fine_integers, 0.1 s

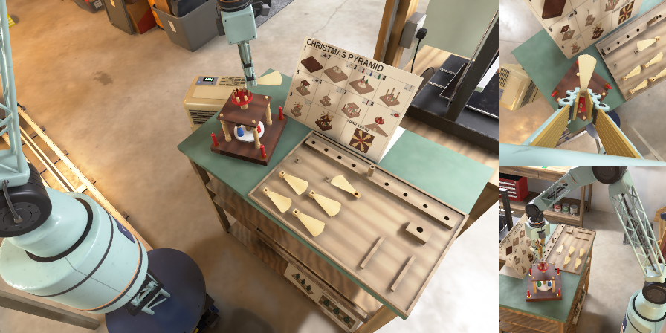R 730 -128 275, 2 -3 -100, -66 -75 1, 15. Base. Camera 194 -720 903, 36 47 -81, 66 -74 -13
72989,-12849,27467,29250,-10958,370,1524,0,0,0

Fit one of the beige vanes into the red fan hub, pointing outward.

72913,-12827,26748,29380,-10935,351,663,-1,11,0
